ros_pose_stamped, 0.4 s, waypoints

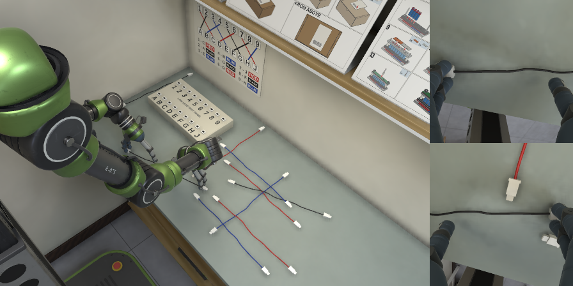R 489 -17 34, -4 14 -99, 32 -94 -15, 122, tips 0 -70 146, 12 69 146, -12 69 146. L 421 189 33, 4 -12 -99, 32 -94 13, 122, tips 0 70 145, 12 -69 147, -12 -70 146. Base. Camera 10 -735 1218, 43 49 -76, 76 -65 0
right_pose: {position: {x: 0.4894, y: -0.0168, z: 0.0342}, orientation: {x: -0.984, y: -0.162, z: 0.010, w: 0.073}}
right_gripper: {position: 0.1218}
right_thumb: {thumb_x: 0.0000, thumb_y: -0.0698, thumb_z: 0.1458}
right_index: {index_x: 0.0115, index_y: 0.0691, index_z: 0.1465}
right_middle: {middle_x: -0.0115, middle_y: 0.0692, middle_z: 0.1464}
left_pose: {position: {x: 0.4207, y: 0.1889, z: 0.0329}, orientation: {x: 0.985, y: 0.161, z: 0.011, w: 0.065}}
left_gripper: {position: 0.1222}
left_thumb: {thumb_x: 0.0000, thumb_y: 0.0701, thumb_z: 0.1454}
left_index: {index_x: 0.0115, index_y: -0.0690, index_z: 0.1468}
left_middle: {middle_x: -0.0115, middle_y: -0.0695, middle_z: 0.1464}
base: {forward: 0.0000, left: 0.0000, turn_left: 0.000}

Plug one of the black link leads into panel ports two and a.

right_pose: {position: {x: 0.4868, y: -0.0187, z: 0.0191}, orientation: {x: -0.984, y: -0.162, z: 0.011, w: 0.073}}
right_gripper: {position: 0.1221}
right_thumb: {thumb_x: 0.0000, thumb_y: -0.0700, thumb_z: 0.1459}
right_index: {index_x: 0.0115, index_y: 0.0693, index_z: 0.1462}
right_middle: {middle_x: -0.0115, middle_y: 0.0693, middle_z: 0.1462}
left_pose: {position: {x: 0.4178, y: 0.1885, z: 0.0154}, orientation: {x: 0.985, y: 0.160, z: 0.011, w: 0.070}}
left_gripper: {position: 0.1217}
left_thumb: {thumb_x: 0.0000, thumb_y: 0.0697, thumb_z: 0.1456}
left_index: {index_x: 0.0115, index_y: -0.0695, index_z: 0.1464}
